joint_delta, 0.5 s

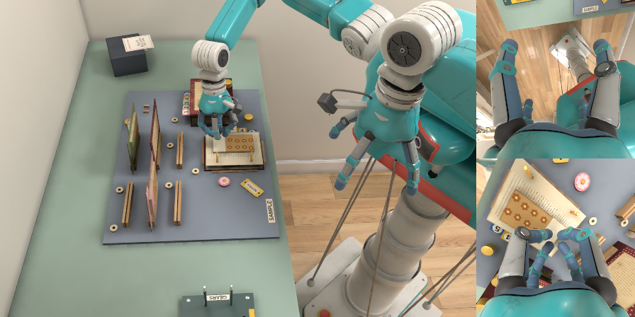R joints -22 93 5 118 98 -63 63, 302 -464 82, 9 24 -97, 72 -69 -11, 16, tips 0 -16 120, 13 0 119, 0 14 119, -13 0 120. L joints 117 25 -64 83 -64 103 -1, 352 -35 396, 0 0 -100, 0 -100 0, 126, tips 0 73 123, 73 0 123, 0 -73 123, -73 0 123. Torso joints 443. Base. Camera 802 143 883, -45 -48 -75, -75 66 3

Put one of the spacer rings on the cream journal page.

R864388263442380288225509t500495503i507500504m500505504r495500504 L499500497502500497500500 T502 B500500500
